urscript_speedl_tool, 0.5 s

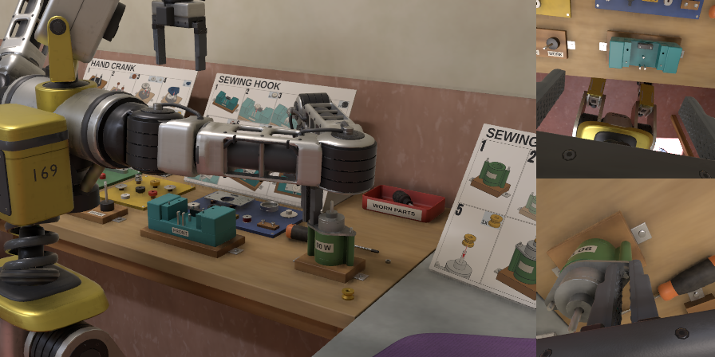R 82 508 1330, 0 100 0, -66 0 75, 9. L -181 241 1524, 0 100 0, 75 0 -67, 110. Base. Camera 608, 0 31 95, 100 0 0

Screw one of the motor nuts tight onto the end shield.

speedl(in_tool([0.000, -0.001, 0.000, 0.00, 0.00, 2.18]), a=5) # right
rq_move(255) # right
speedl(in_tool([0.000, 0.000, 0.000, 0.00, 0.00, 0.00]), a=5) # left
rq_move(0) # left
set_base([0.000, 0.000, 0.000])
